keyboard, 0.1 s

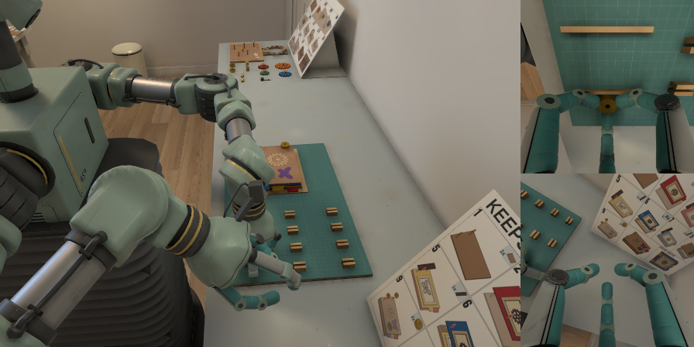R 17 444 316, 70 71 5, 7 1 -100, 27, tips 0 -22 146, 18 10 146, -19 11 146. L -30 614 486, 0 100 0, 83 0 56, 22, tips 0 22 133, 18 -10 133, -13 -8 133. Base. Camera 626, -1 62 79, 100 2 0

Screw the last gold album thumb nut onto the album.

L> x17 index -1 1 0
